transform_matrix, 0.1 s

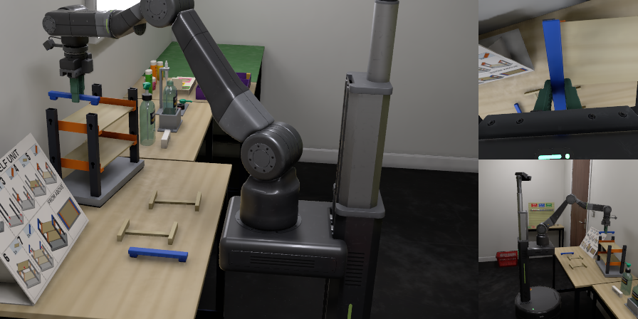R 637 -316 1113, 1 0 -100, -17 -99 0, 19. Base. Camera 35 1462 1669, 7 -92 -37, -100 -8 3
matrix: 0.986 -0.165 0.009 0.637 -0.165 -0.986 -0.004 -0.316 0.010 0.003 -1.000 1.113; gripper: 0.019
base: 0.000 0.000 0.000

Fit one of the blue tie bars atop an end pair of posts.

matrix: 0.984 -0.178 0.006 0.645 -0.178 -0.984 0.004 -0.311 0.005 -0.005 -1.000 1.106; gripper: 0.000
